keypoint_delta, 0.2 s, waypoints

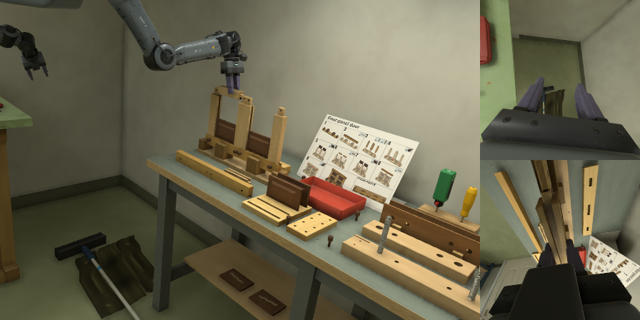R 12 328 1739, 18 97 -18, 70 0 71, 25. L -937 414 2016, -6 79 61, 84 -30 46, 58. Base. Camera 1452, 4 34 94, 99 -12 0

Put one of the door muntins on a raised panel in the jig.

R500510500518500518482500482 L500500499500499501500499502 B500500500
